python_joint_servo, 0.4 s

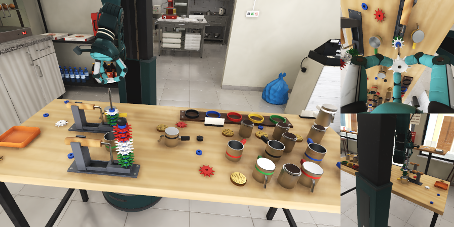R joints -34 5 135 -23 -104 -157, 366 143 232, 0 0 -100, -100 4 0, 33, tips 0 -19 136, 24 14 136, -24 14 136. Torso joints 839. Base. Camera 967 594 521, -82 -27 -51, -33 94 3
arm.servo_j([-0.593, 0.084, 2.352, -0.403, -1.820, -2.732])
arm.gripper.move(0.033)
arm.move_thumb(0.000, -0.019, 0.136)
arm.move_index(0.024, 0.014, 0.136)
arm.move_middle(-0.024, 0.014, 0.136)
torso.move(0.839)
base.move(0.000, 0.000, 0.000)

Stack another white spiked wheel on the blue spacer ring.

arm.servo_j([-0.569, 0.014, 2.282, -0.379, -1.684, -2.693])
arm.gripper.move(0.018)
arm.move_thumb(0.000, -0.017, 0.134)
arm.move_index(0.020, 0.011, 0.134)
arm.move_middle(-0.020, 0.011, 0.134)
